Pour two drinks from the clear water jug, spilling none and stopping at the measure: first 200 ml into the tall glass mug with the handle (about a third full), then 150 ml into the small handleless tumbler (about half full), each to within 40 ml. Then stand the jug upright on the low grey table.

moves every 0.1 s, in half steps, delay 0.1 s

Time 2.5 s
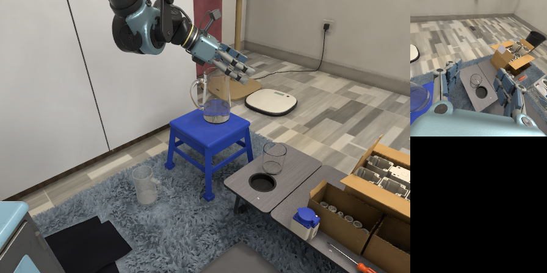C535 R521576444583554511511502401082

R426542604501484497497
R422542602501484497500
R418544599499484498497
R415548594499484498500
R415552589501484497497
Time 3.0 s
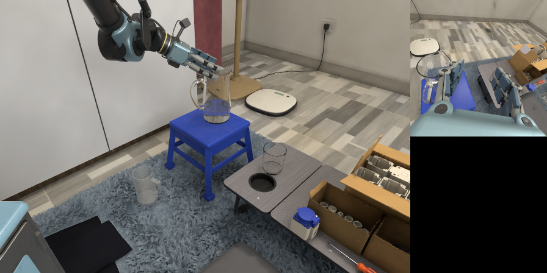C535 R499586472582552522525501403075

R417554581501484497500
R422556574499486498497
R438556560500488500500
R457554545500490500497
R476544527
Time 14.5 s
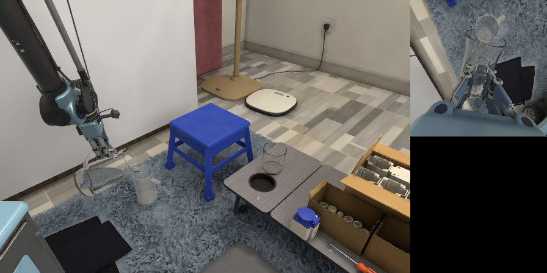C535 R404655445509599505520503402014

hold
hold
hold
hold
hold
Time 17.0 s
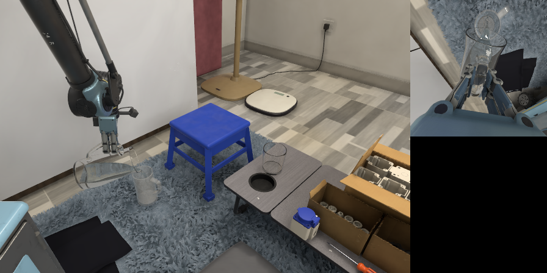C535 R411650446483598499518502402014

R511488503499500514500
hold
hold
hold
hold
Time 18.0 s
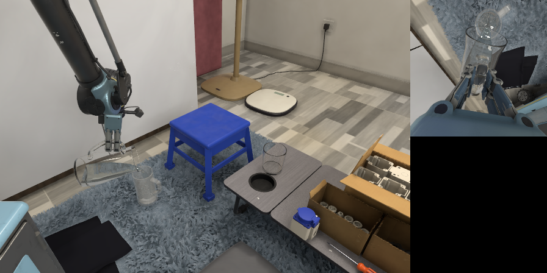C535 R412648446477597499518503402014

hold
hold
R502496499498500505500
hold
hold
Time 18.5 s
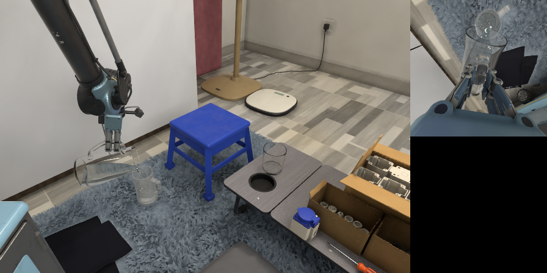C535 R412649446476597498518503402014

hold
hold
hold
hold
hold
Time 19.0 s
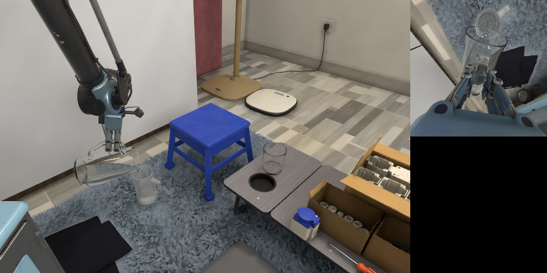C535 R412649446476597498518503402014

hold
hold
hold
R490502499502500495500
R480510497504500486500
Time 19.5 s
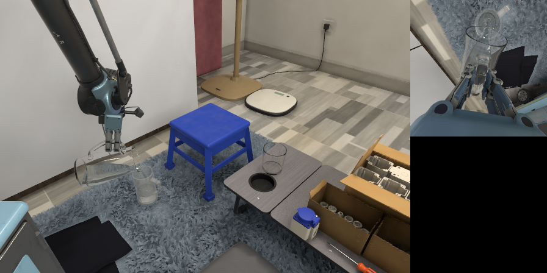C535 R412649446477597499518503402014

R476512495504500482500
R477512497502500483500
R477512497503500485500
R479512496503500485500
R479510496505500484500
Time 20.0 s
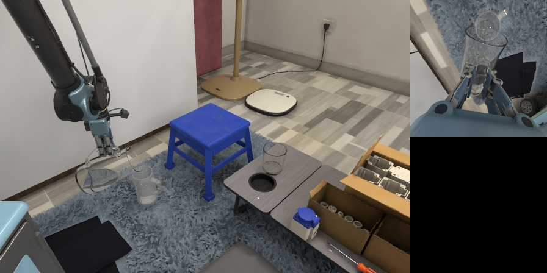C535 R407653445496600502519503402014

R481508495503498485500
R489502497501498493500
R496496500500500500500
hold
R500496500
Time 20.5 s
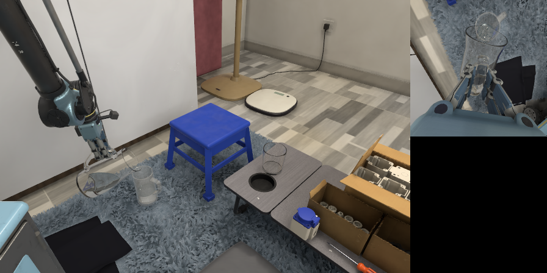C535 R403655444509599505520503402014

hold
hold
hold
hold
hold
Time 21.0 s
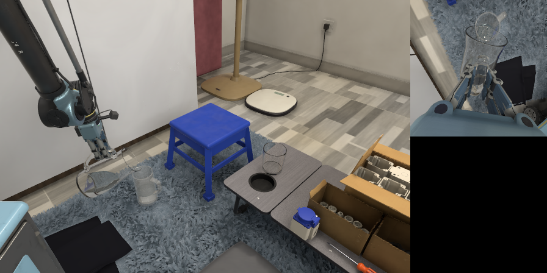C535 R403655444509599505520503402014

hold
R500496500500500500500
hold
hold
hold
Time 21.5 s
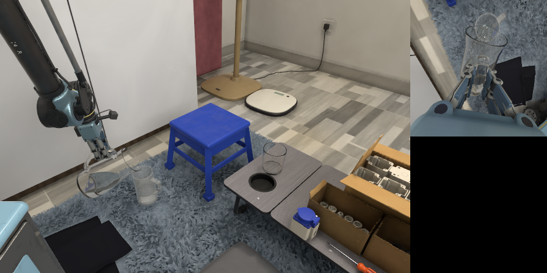C535 R403655444510599505520503402014

hold
hold
R497494499500500500500
R495494498501500497500
R492492498501500490500
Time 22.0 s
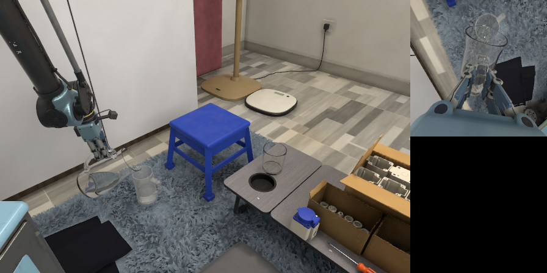C535 R403655444511599505520503402014

R490486499503500485500
R490472499503502477500
R498452497504502475500
R517430493504502479500
R541414491502502487500
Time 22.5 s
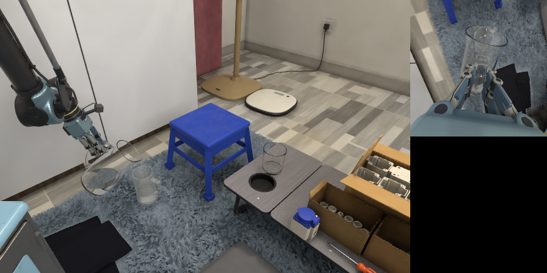C535 R402648444532594509519503402014

R561412486502502495500
R571420483501500497500
R579432478
R586440477500500500500
R590446477499500503500
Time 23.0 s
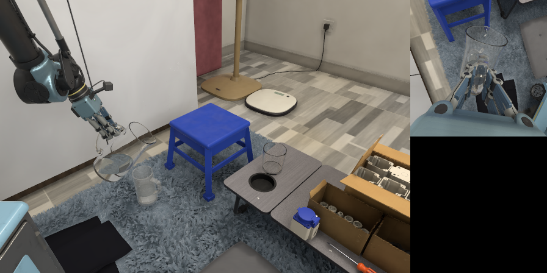C535 R420627439536593510519503402014

R593452477
R596460478500498500500
R600466478500498500500
R601472480499498503500
R602476481
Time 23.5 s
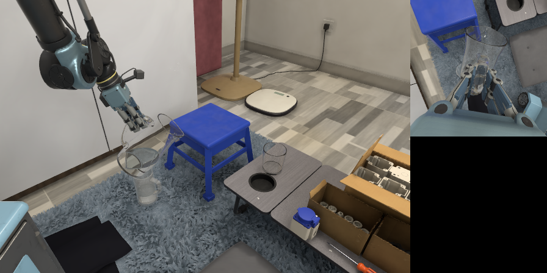C535 R446616433534594509520503402014

R603482483499500503500
R604486485
R604490489499500503500
R603494492499500503500
R605498496500500504500
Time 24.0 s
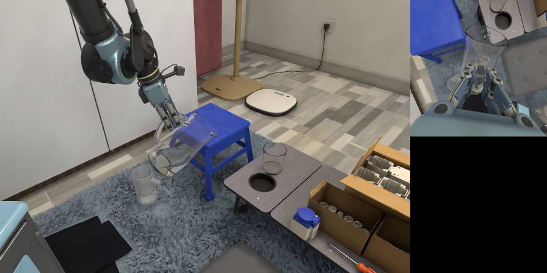C535 R475613429530595509521503402014

R605500498500500504500
R605502503498500505500
R603504508498502508500
R604506513498502513500
R600506515498502517500
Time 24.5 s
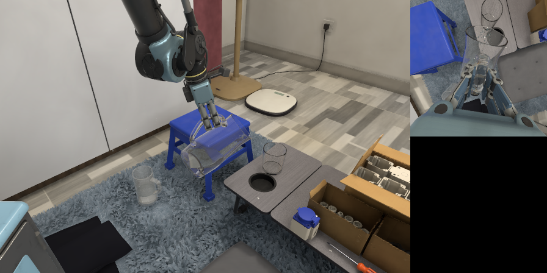C535 R504615430523597507520503402014

R588504517496502521500
R574502518497502523500
R554502515497502523500
R540500510497502520500
R526498509497502515500
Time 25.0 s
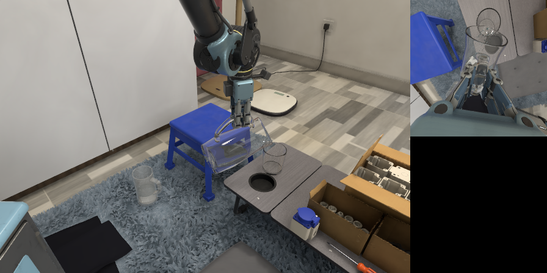C535 R524616434502600503518503402014

R519498505498500513500
R509498504499500510500
R506498503499500507500
hold
hold
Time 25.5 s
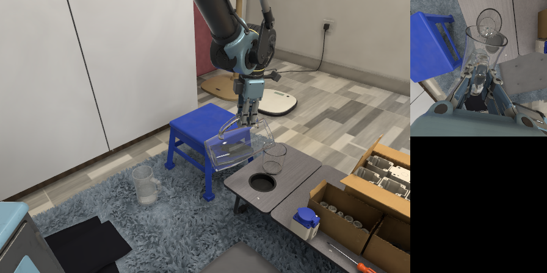C535 R527617435494600502517503402014

hold
hold
hold
hold
hold
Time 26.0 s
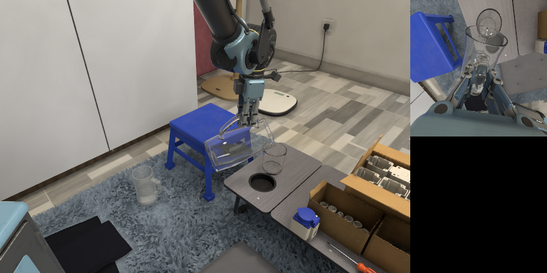C535 R527617435494600502517503402014

hold
hold
hold
hold
hold
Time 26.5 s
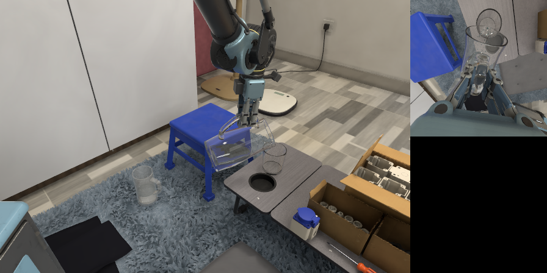C535 R527617435494600502517503402014

hold
hold
R500496500498500505500
hold
hold
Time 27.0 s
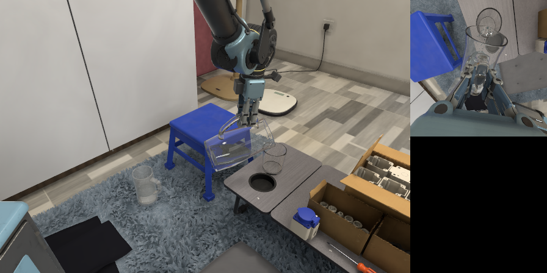C535 R527617435493600501517503402014

R501496502501500502500
hold
hold
hold
hold
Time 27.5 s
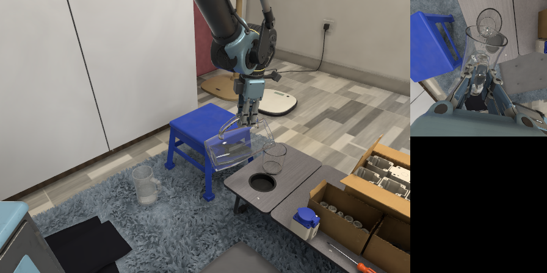C535 R527616435494600502517503402014

hold
hold
hold
hold
hold
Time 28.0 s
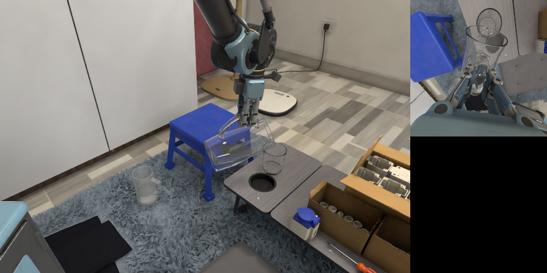C535 R527616435494600502517503402014

hold
hold
hold
hold
hold
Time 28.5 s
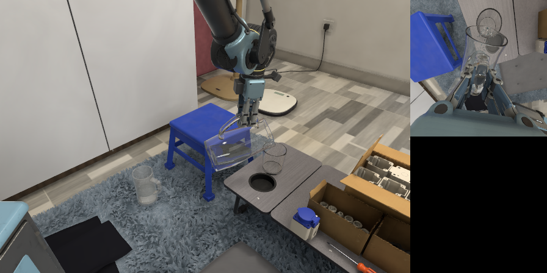C535 R527616435494600502517503402014

hold
hold
hold
hold
hold
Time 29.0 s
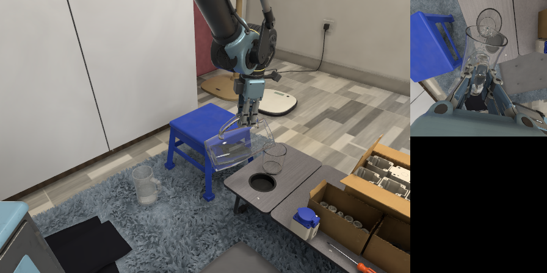C535 R527616435494600502517503402014

hold
hold
hold
hold
hold
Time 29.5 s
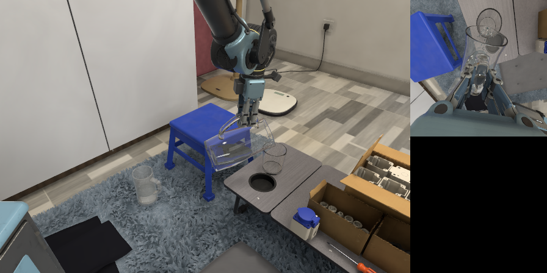C535 R527616435494600502517503402014

hold
hold
hold
hold
hold
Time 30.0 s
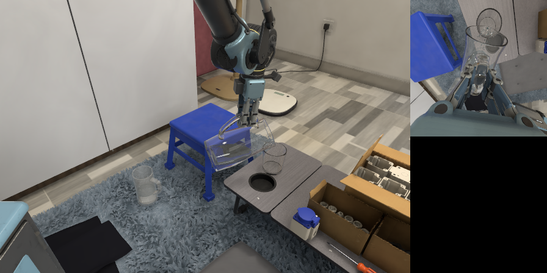C535 R527616435494600502517503402014

hold
hold
hold
hold
hold
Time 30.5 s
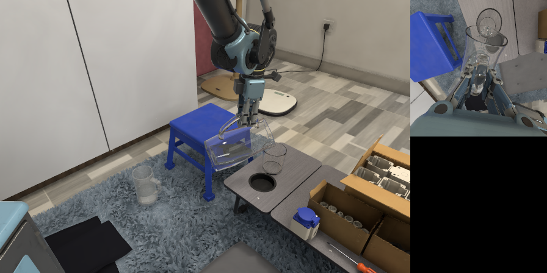C535 R527616435494600502517503402014

hold
hold
hold
hold
hold
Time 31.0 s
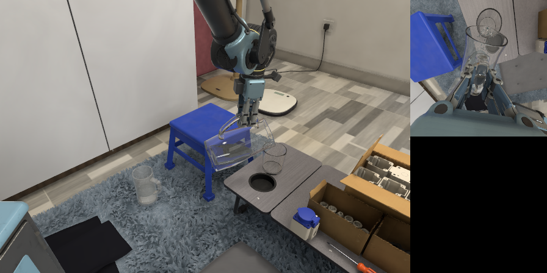C535 R527616435494600502517503402014

hold
hold
hold
hold
hold
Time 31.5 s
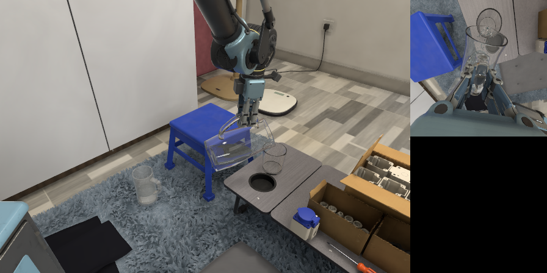C535 R527616435494600502517503402014

hold
hold
hold
hold
R503496501498500505500
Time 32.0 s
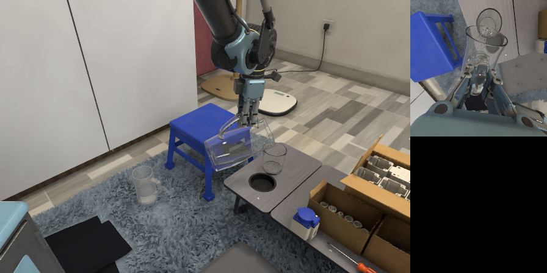C535 R527616435494600502517503402014

R510494501497500511500
R518490504497500515500
R521486504496500518500
R521484504497500520500
R521486504497500520500
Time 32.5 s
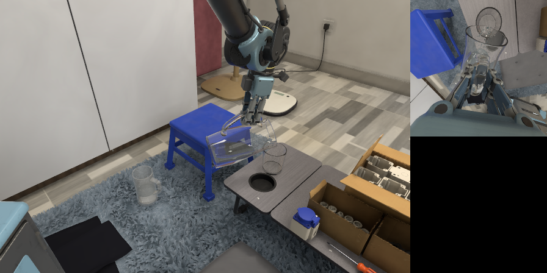C535 R531614435483599499517502402014

R521488504496500518500
R522488506496500518500
R520488507496500518500
R521488504497500520500
R518488504497500520500
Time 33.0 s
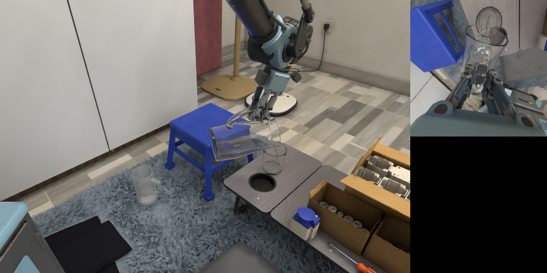C535 R536611436468595496517502401014

R514492504
hold
hold
hold
hold
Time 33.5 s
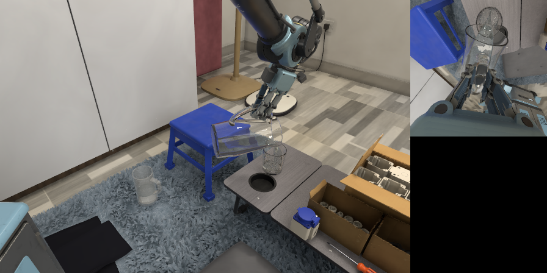C535 R538611437464593496517502401014

R503498501499500507500
hold
hold
hold
hold
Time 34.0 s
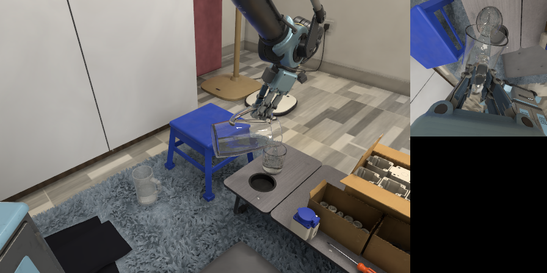C535 R538611436463593496517503401014

hold
hold
hold
hold
hold
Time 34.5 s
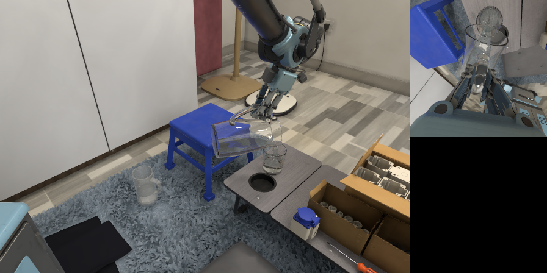C535 R538611436462593496517503401014

hold
hold
hold
hold
hold
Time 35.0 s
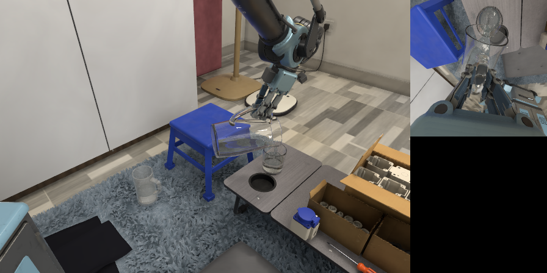C535 R538611436462593496517503401014

hold
hold
hold
hold
hold
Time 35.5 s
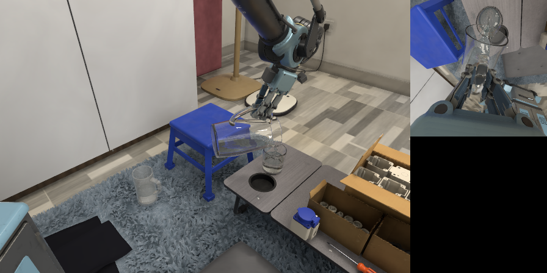C535 R538611436462593496517502401014

hold
hold
hold
hold
hold
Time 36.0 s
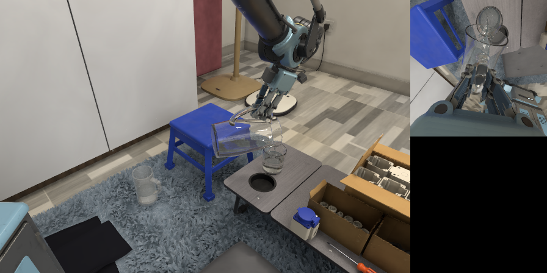C535 R538611436462593496517503401014

R487506498501500493500
R473514497503500480500
R466516496502500476500
R468516495503500477500
R472516495503500477500
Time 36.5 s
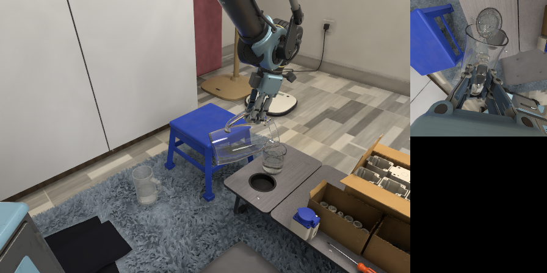C535 R532614436479598499517502401014

R473516497504500479500
R484508500503500489500
R494500501
hold
hold
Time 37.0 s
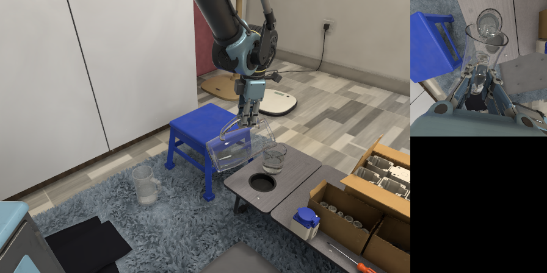C535 R528617435493600502517503402014

hold
hold
R499500503
hold
hold
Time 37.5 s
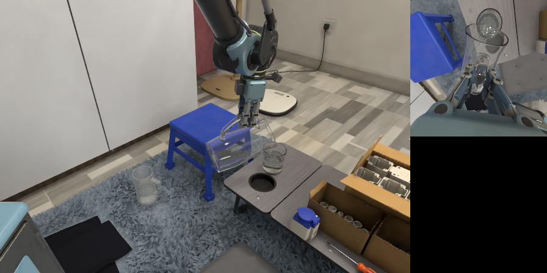C535 R528617435493600502517503402014

hold
hold
hold
R501498502500500500500
hold
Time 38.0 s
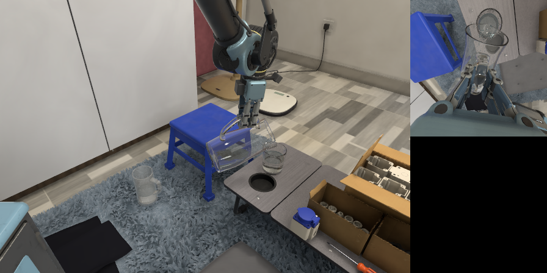C535 R528617435493600502517503402014

R501498502499500503500
hold
hold
hold
hold
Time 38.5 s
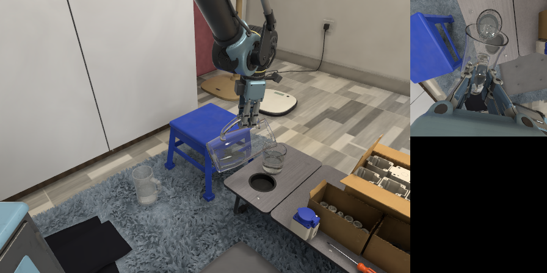C535 R528618435494600502517503402014

hold
hold
hold
hold
hold
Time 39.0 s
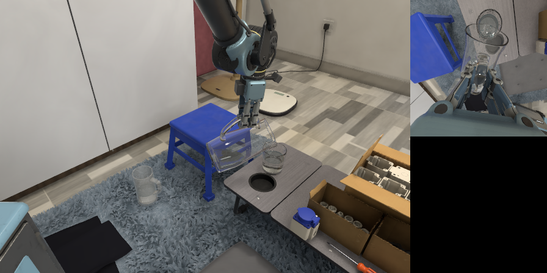C535 R528618435494600502517503402014

hold
hold
hold
hold
hold
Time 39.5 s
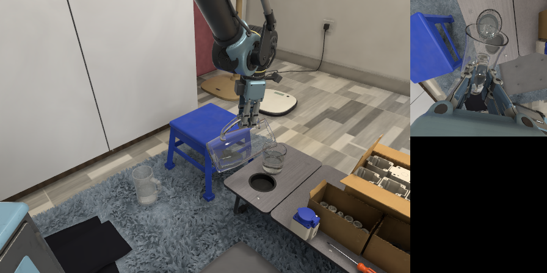C535 R528617435494600502517503402014

hold
hold
R498492501500502500500
R499486498501502497500
R503476489501504490500
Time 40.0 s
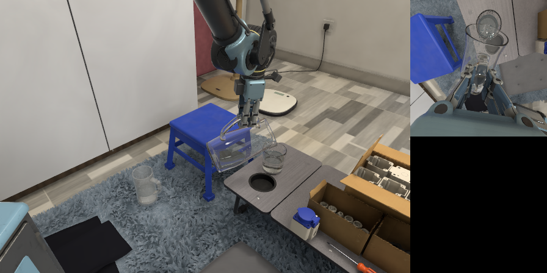C535 R528617435495600502517503401014

R512466480501506486500
R522454467503504480500
R535450457503504477500
R545450454503504473500
R550454454502502471500
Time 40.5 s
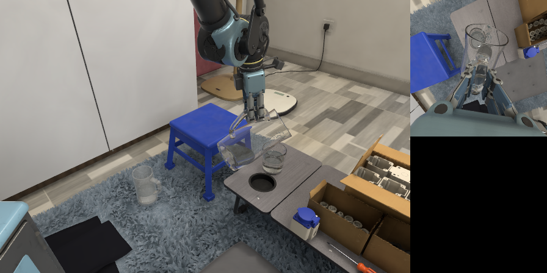C535 R534606427517598505513503401014

R553460459504502470500
R552466466503502469500
R550472474502502467500
R551480480502500467500
R550488488505500468500
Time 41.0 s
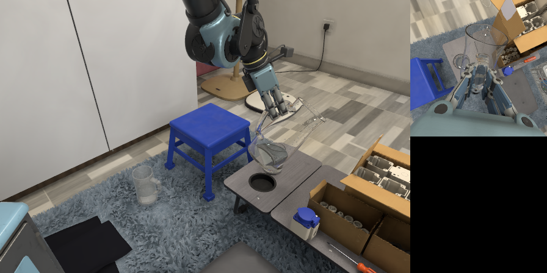C535 R548597417547588508512502401014

R551496492504502466500
R549504498504502466500
R549514505504500466500
R547526510504500466500
R546540516503502464500
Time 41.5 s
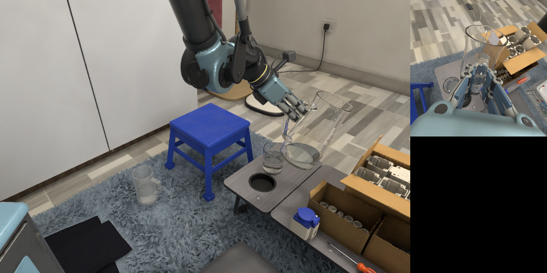C535 R562598416573567511512503401014

R540558519503502469500
R534574520503500473500
R524578518501500481500
R515576514499502487500
R507566508500502491500
